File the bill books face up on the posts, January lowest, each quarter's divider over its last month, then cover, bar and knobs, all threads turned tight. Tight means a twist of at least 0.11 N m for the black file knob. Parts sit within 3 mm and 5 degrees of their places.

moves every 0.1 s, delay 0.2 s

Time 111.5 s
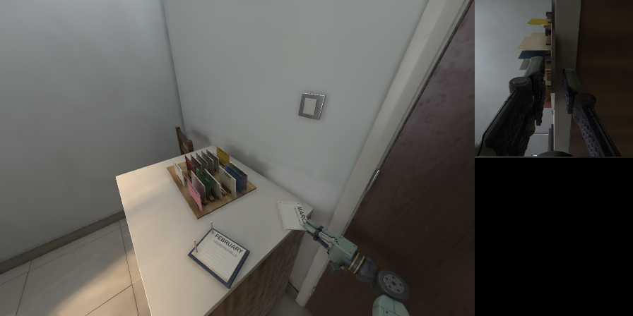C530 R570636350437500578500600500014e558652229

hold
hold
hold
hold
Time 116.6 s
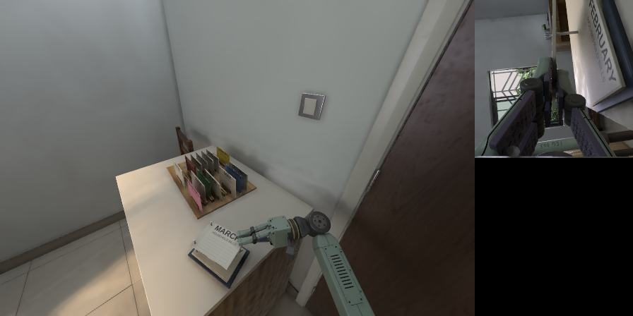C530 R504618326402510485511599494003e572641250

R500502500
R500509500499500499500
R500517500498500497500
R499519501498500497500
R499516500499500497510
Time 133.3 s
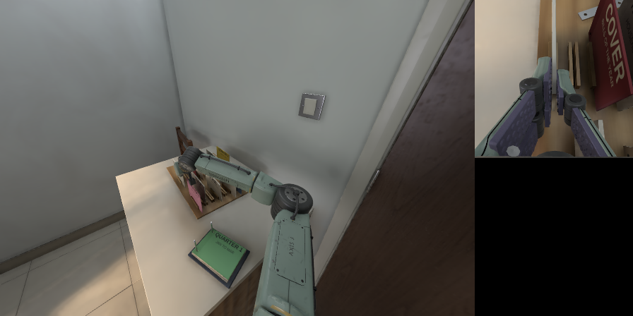C530 R431611410456566561581500559003e536583329

R501499500
R501492500
R501483500
R500471500
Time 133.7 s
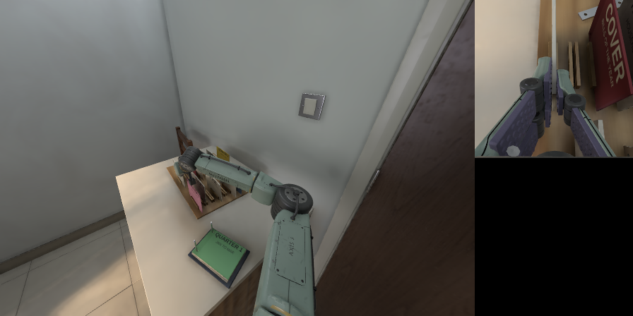C530 R431610410456566561581500559003e536582328

R500463500e497479500
R499456500e495474500
R500454500e495474499
R499453499e494476499
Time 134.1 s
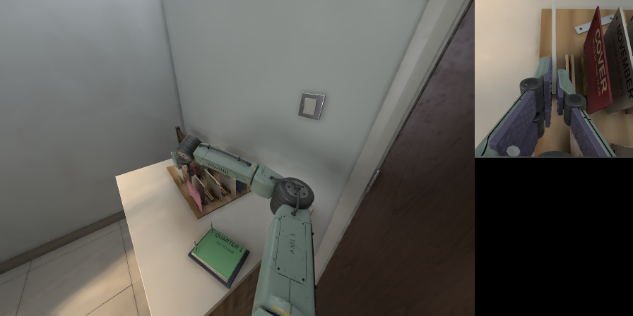C530 R431596410456566561581499559003e535574329

R499458499e493479499
R499472500
R500490500
hold
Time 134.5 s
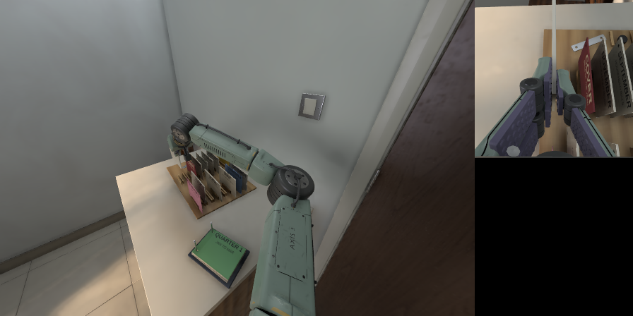C530 R431579410456566561581499559003e532566329

hold
R513498486495499505500
R526497471489498510500
R534498463485497513500
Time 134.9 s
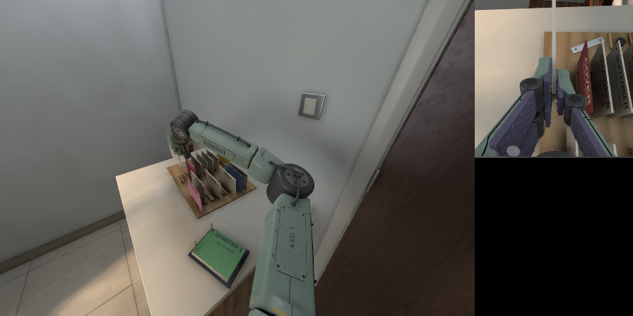C530 R434578406453567558580505559003e535567328

R534501460484497513500e541522482
R533504460485497512500e540523479
R534505459485497512500e537527478
R536507459485497513500e537533474
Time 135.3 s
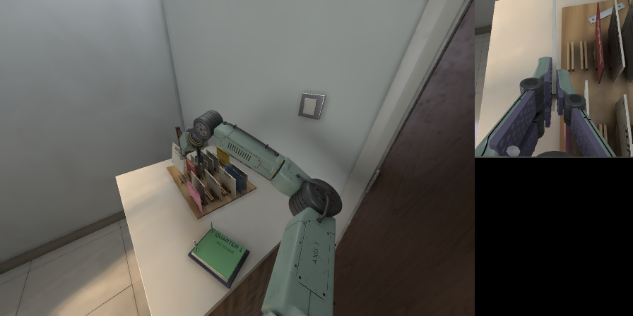C530 R446579392440567544576529559003e552576320

R536509459485497512500
R536511458484497512500
R535512458484496512500
R535514459484496513500e524541465
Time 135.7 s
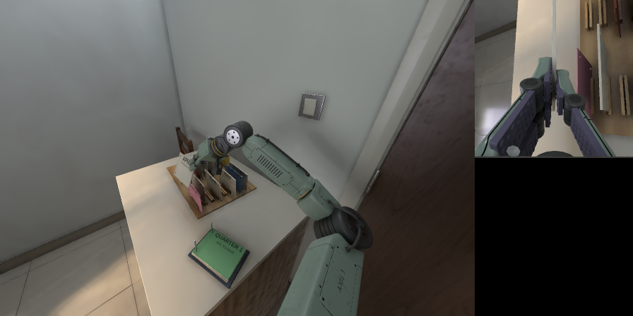C530 R463583373426562526565556551003e566590309

R536515459485497513500
R535516460485497512500
R533517461485497512500
R532518462484496512500
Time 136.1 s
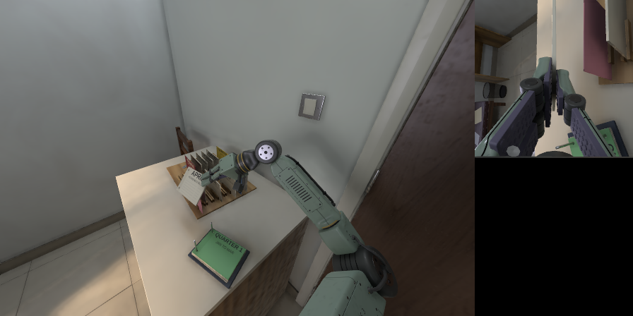C530 R477589356415551511551576540003e574608294

R532520462484496513500e503541459
R530520465484496513500
R528520467485497512500
R525520470485496512500
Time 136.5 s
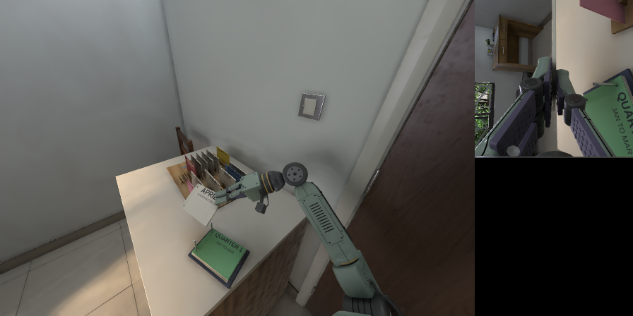C530 R489596343407538499536590525003e576625277

R525522471485496512500
R522521475485496512500e486529469
R519522477485497512500e485527470
R513521484488497509500
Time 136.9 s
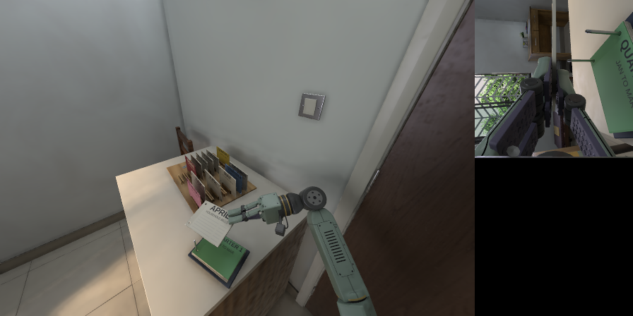C530 R499604331403520489519598507003e570640262

R508520491492498506500
R504513495
hold
hold
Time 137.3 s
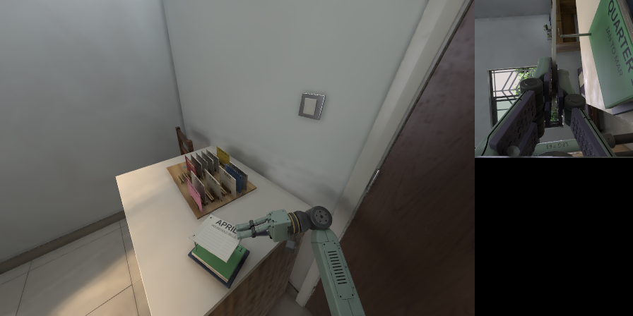C530 R503612326401508485509599495003e565647255

hold
R499502499499500500500
R499504497
R499506497
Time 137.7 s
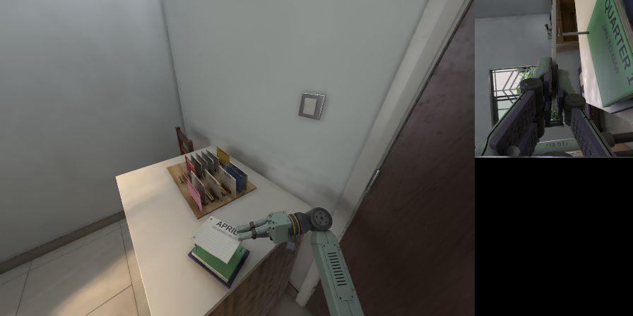C530 R503612326402509485510599494003e565647255

R500508499
R500512500499500500500
R500514500499500499500
R500510500
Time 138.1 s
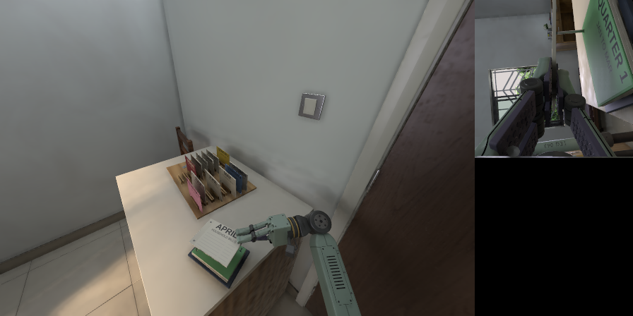C530 R503616326402508485509599493003e563649253

hold
hold
hold
hold
hold
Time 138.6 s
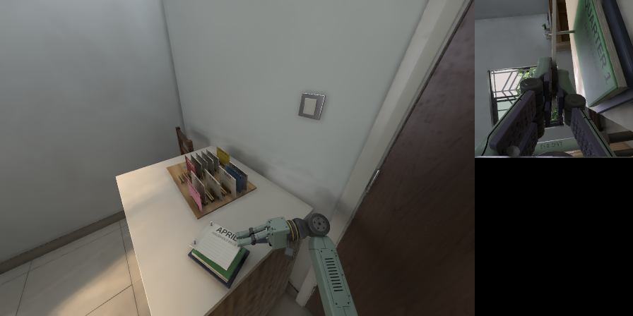C530 R503618326402509485510599493003e563650253

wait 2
R500507500499501499500
R499514501498501497500
R499515501498500497500
R499513500498499497510e502498498
R500507500499500498508
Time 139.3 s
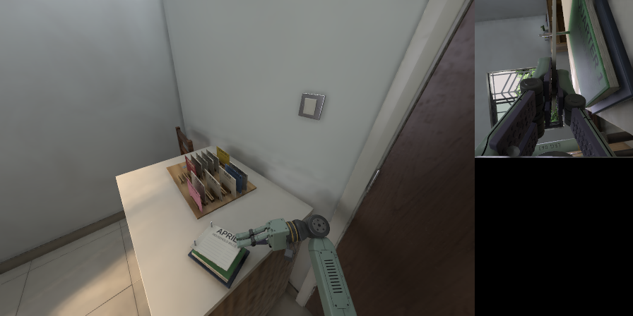C530 R503622326402511485513599492003e562651252

R500503500
hold
R501500500
R508498501
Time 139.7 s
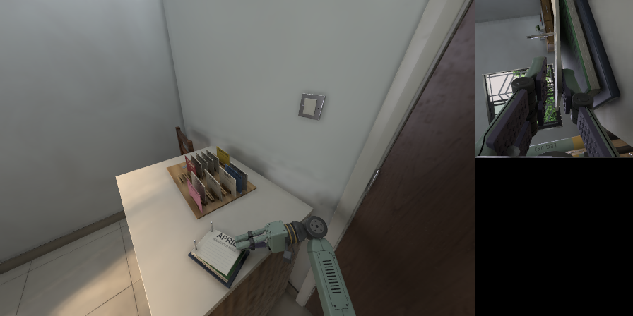C530 R502624326402513485515598490014e562651251

R516497503
R525495504
R529493505
R523490505504500497500
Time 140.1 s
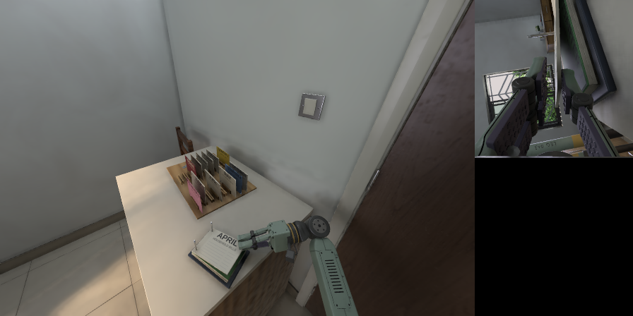C530 R507624326402513485515598491014e564648252

R514489505508501494500
R505490507511502491500
R500493511514502489500e513484508
R496493516515502488500
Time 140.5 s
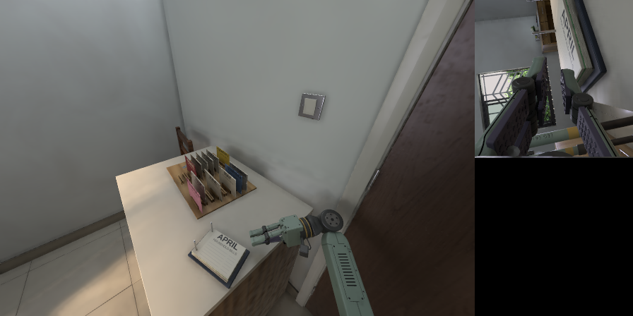C530 R515620329403520487520598497014e570643254

R495491520515502488500
R493489524515502488500
R493488526515502488500
R493486529515502489500
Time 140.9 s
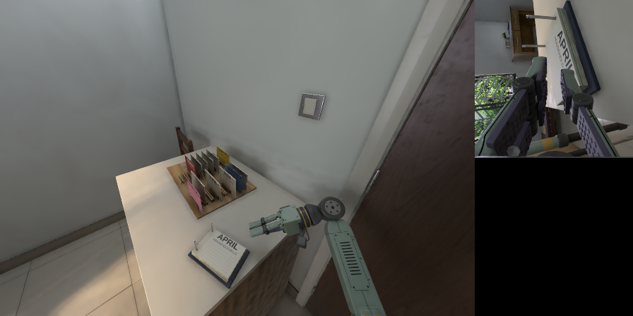C530 R513616337409541497539590519014e575635261

R493485531516502489500
R492485533516502488500e508475523
R491484534515503488500e507473523
R491484534515503488500e505474523
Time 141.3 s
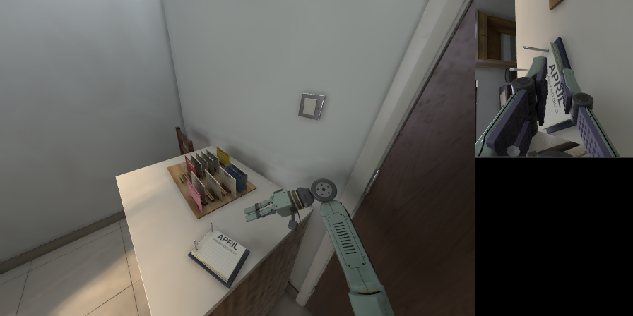C530 R511610348416553508552578535014e578626270

R492485534515502489500e502476523
R492485534516502489500e501477521
R493486533516503489500
R493487531515503488500
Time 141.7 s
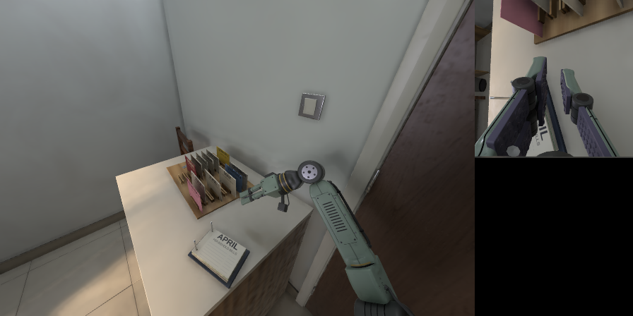C530 R507604362426564522565558549014e579615280

R492488530516502488500
R493490527516502488500
R495492523516503488500
R496494519515503489500e501489504
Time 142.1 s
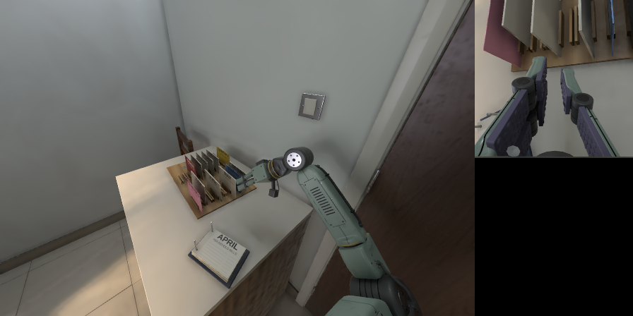C530 R504598377440569541575531558014e578607287

R496497516515502489500e502492501
R496503513513502490500
R496507510510501492500
R497506506506501496500
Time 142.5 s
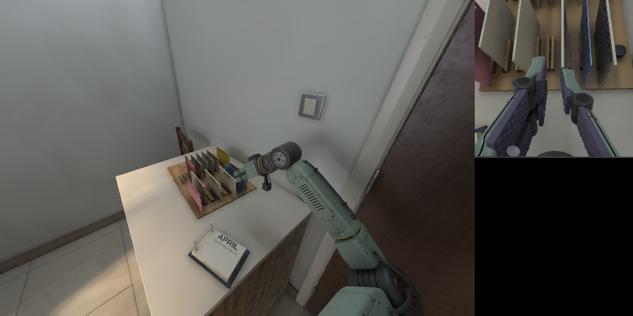C530 R502596383451567555580509560014e579604289

hold
hold
hold
R496511506
